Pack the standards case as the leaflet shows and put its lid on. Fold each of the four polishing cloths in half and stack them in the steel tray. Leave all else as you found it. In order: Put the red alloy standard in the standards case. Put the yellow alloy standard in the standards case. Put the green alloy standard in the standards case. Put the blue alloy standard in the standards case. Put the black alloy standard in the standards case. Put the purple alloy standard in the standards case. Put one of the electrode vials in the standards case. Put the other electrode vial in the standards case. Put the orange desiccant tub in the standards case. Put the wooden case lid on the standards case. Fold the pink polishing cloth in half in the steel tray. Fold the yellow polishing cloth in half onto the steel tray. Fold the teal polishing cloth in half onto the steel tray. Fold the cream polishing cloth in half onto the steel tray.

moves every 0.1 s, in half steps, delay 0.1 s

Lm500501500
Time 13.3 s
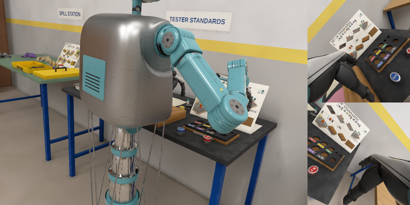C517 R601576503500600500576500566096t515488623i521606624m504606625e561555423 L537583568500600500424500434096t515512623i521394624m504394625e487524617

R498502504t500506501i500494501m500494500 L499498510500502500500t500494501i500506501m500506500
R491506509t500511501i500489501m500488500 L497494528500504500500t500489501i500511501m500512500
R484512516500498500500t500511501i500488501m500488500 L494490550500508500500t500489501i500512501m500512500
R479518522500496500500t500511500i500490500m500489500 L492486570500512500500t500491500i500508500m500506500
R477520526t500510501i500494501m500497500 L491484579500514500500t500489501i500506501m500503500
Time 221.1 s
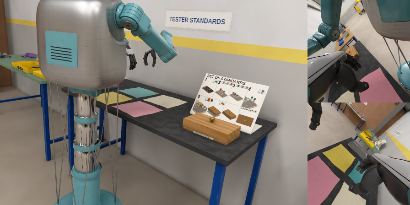C517 R497558670500600500424500564049t515515625i521579626m504580626e521528588 L463559630500600500423499564050t515486624i521421625m504421626e380535648

R500526500e500530502 L500526500e500526504
R500538500e500542502 L500536502e499538506
R500546500e500548500 L500544502e500542504
R500554500e498550500 L500554500e498546502
R500548500e500546500 L500550500e498544502
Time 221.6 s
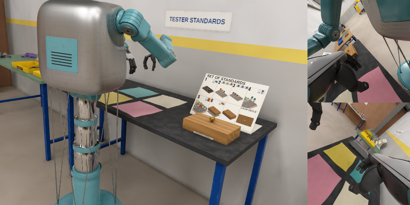C517 R497567670500600500423500564049t515515625i521579626m504580626e521536588 L463567630500600500423499564050t515486624i521421625m504421626e380542649

R500542500e502544502 L500542500e500542504
R500540500e502544502 L500540500e501542506
R500542500e502544502 L500542500e501542506
R500540500e504542502 L500540500e501542506
R500540500e504544502 L500540500e501542506
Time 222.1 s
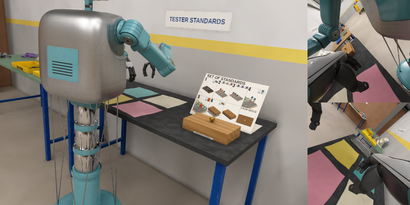C517 R497579670500600500423500564049t515515625i521579626m504580626e521549588 L463580629500600500423499564050t515486624i521421625m504421626e380554650

R500542500e504544502 L500540502e501544506
R502542500e504544502 L500542502e501544506
R500540500e504544502 L500540500e501542506
R500542500e504544502 L500542500e501542506
R500542500e504544502 L500542500e501544506
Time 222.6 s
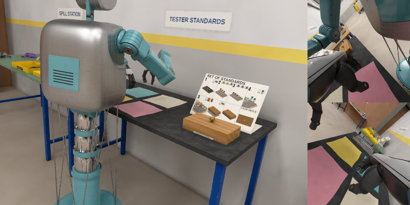C517 R497590670500600500423500564049t515515625i521579626m504580626e522561589 L463591630500600501423499564050t515486624i521421625m504421626e380566651

R500540500e506544503 L500540500e501542506
R500538500e506544503 L500538500e501542508
R500536500e506544503 L500536498e503542510
R500530500e507542505 L500530500e505540513
R500518500e507530505 L500520500e503528510
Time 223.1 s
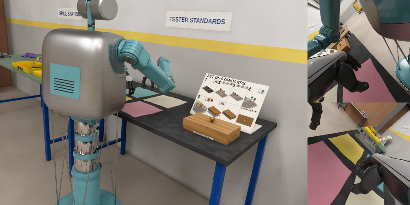C517 R497601670500600500424500564049t515515625i521579626m504579626e523573589 L463602629500600501423499564050t515486624i521421625m504421626e380577653

hold
hold
hold
hold
hold
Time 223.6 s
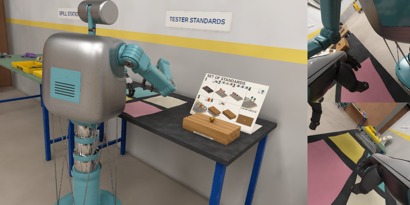C517 R497603670500600500424500564049t515515625i521579626m504580626e524577590 L463604629500600501423499564050t515486624i521421625m504421626e381580654

R502512496500502500500 L500512498500502500500
R505526491500504500500 L500526496500504500500
R510542485500506500500 L503540494498506500500
R514552483502508502500 L503550492498508498500
R514556481502508502500 L503554492498508498500
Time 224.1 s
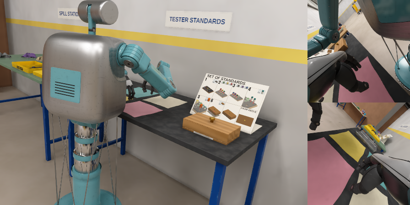C517 R498608668500600500425500566049t515515625i521579626m504580626e524579586 L463609629500600500425500566050t515486624i521421625m504421626e380582653

R512556479500508500500 L503554492498508498500
R512550481500508500500 L503550492500508500500
R510544485500506500500 L503544494500508500500
R507534489500504500500 L502532496
R505524493500504500500 L500522498498502498500
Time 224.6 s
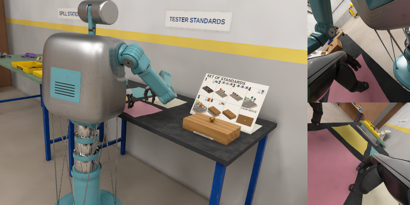C517 R502622663499600501430499572049t515515625i521579626m504580626e524585578 L464623627501600499430501572050t515486624i521421625m504421626e380586649

R504512496 L500512498
hold
R500500500
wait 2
R500504500 L500502500
R500508500 L500506500
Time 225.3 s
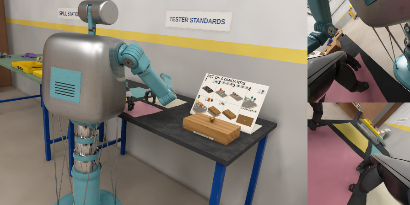C517 R503626662499600501431499573049t515515625i521579626m504580626e524586576 L464626626502600498431502572050t515486624i521421625m504421626e379588648

R500512500 L500512500
R500514500 L500514500
R500514500 L500512500
R500508500 L500508500
hold
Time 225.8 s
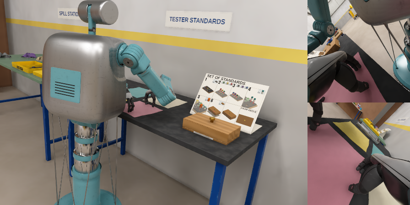C517 R503628662499600501432498573049t515515625i521579626m504579626e523587576 L464628626502600498431502572050t515486624i521421625m504421626e379588647

R500508500
Lt501500500
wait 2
R500506498t500507500i500494500m500495500 Lt500494500i500505500m500506499
Lt500495500
Ri500494500m500495500 Li500505500m500505500
Rt500501500i500493500m500495500 L500504500500502500500t500499500i500505500m500504500
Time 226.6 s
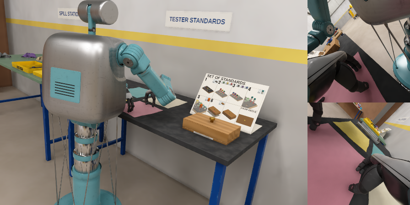C517 R503628662499600501432499573045t515515625i521575626m504576626e523587576 L464628626502600499431502572045t515485624i521424625m504425625e379588647

Ri500493500m500495500 Li500505500m500504500
Ri500493500m500495500 Li500505500m500505500
R500506500i500493500m500495500 Lt500499500i500505500m500505500
Ri500493500m500495500 Li500506500m500505500
Ri500493500m500494500 Li500506500m500505500
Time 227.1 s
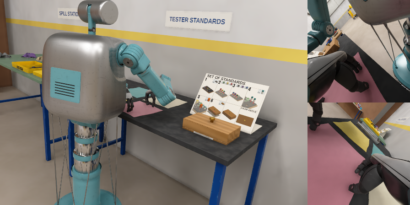C517 R503628662499600501432499573037t515515625i521566626m504569626e523587576 L464628626502600499432502573040t515486624i521430626m504432625e379588648

Ri500492499m500494499 Li500507500m500505500
Ri500491499m500494500 Li500508499m500505500
Ri500491499m500495500 Li500503499m500505500
Ri500493499m500495500 Lm500505500
Ri500494500m500495500 Lm500505500
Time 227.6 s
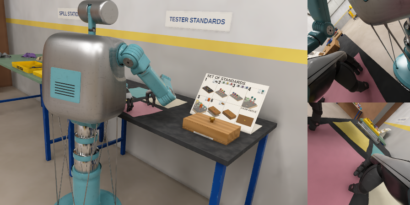C517 R503628662499600501432499573028t515515625i521555626m504561625e523587576 L465628626502600498432502573033t515486624i521435626m504439625e379588647

Ri500495500m500495500 Lm500505500
Ri500496499m500495500 Lm500505500
Ri500496499m500494500 Lm500505500
Rm500494499 Lm500505500
Rm500494499 Lm500505500
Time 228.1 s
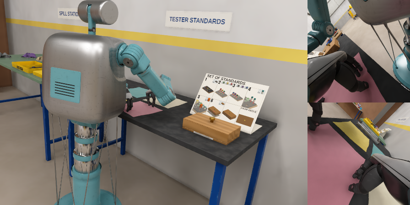C517 R502628662499600501432499573020t515515625i521545624m504554626e523587576 L465628626502600499432502573029t515485624i521434626m504446626e379588647

Rt501513498i499498499m500497498 Lm500506500
Rt501523496i498491496m500496498 Lt501491499i500503499m500502498
Rt502532492i498486493m501494496 Lt501481497i500510497m500505496
R498504502t503529492i498487493 Lt502472494i499516495m500507495
Rt502521493m500494497 Lt502472493i499515495m500507496
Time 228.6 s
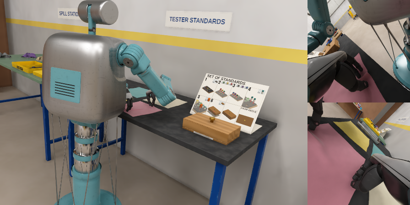C517 R503628662499600501432499573000t515531623i520539621m504547623e523587576 L464628626502600499432502573021t515481624i521438624m504451624e379588648

Ri499491495m500496499 Lt502481495i499510497m501507498
Rt504519494m500496500 Li500508498m501508498
Rt504519493m501496499 Lt501485495i500509497
Rt504520493m500496499 Lt501483494i500510497
Rm500496498 Lt501482493i499511496
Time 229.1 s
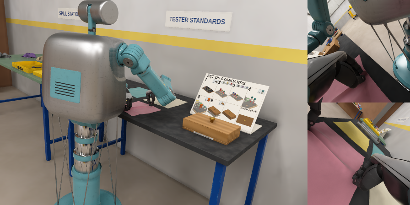C517 R502629662499600501431499573000t514534622i520541622m505542622e523587576 L464628626502600499432502573000t516465622i521449623m505455624e379588647

R500500500t504520493 Lt502481493i499511496
R500498500t504520493 Lt502480493i499512495
R500498500
hold
Rt504520492 L500500500t502479492i501512495
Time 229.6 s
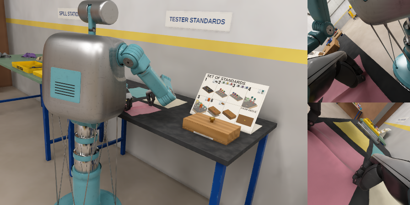C517 R502628662499600501431499573000t514535623i520542623m504541622e523587576 L465628626502600499432502573000t516465623i518450623m504455624e379588647

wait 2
Li501512494
hold
Rt504519493i498489494
Rt503509497i500502500m500507502
R498500500t502490501i502523504m498524504 Li497511495
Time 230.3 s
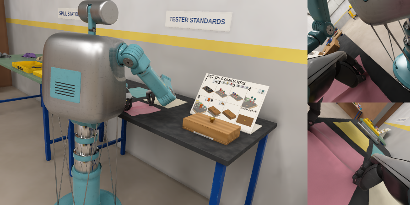C517 R502628662499600501431499573000t514536623i521542623m504542622e523587576 L465628626502600499432502573000t517465623i523451623m504455625e379588647

R496500502t501478502i500536503m500534503
R496500502500498500500t501477502i502533502m500530502
R496498502i499524499m502519500
Rt500494500i499512498m502513499
R498498502498498498500i499503499m501506499
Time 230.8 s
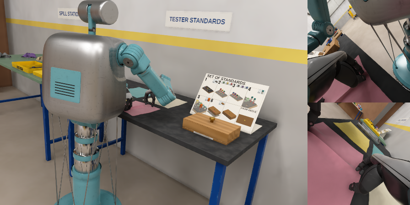C517 R502628662499600501431499572047t515515624i522579626m504577626e523587576 L464628626501600499432502573000t517465623i522451624m504455625e379588647

R496498504i500498500m500501499
Rm499498500
R496500502
R496498502
R496498502500498500500m500499500
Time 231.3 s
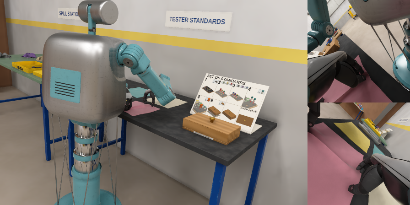C517 R501628663500600500430500572052t515513624i521580625m504581625e523586577 L464628626501600499432502573000t517465623i522451624m504455625e379588647

R498498502
hold
R498500502
hold
hold
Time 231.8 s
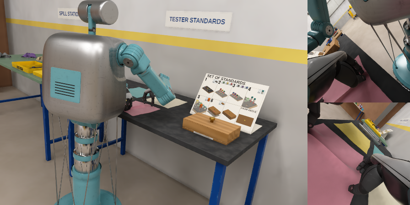C517 R500627663500600500430500571052t515513624i521580625m504580625e523586578 L464628626501600499432502573000t517465623i522451624m504455625e379588647

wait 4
R500504500
R500506500
R500510500
R500510500
hold
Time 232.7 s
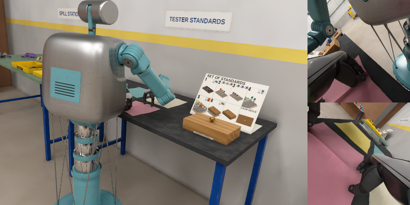C517 R500628663500600500430500571052t515513624i521580625m504580625e522587578 L464628626501600499432502573000t517465623i522451624m504455625e379588647

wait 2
Rt500506500i500494500m500495500
Rt500511500i500489500m500489500
Rt500512500i500488500m500489500
Rt500501500i500497500m500495500
Rt501513498i500495499m500499499
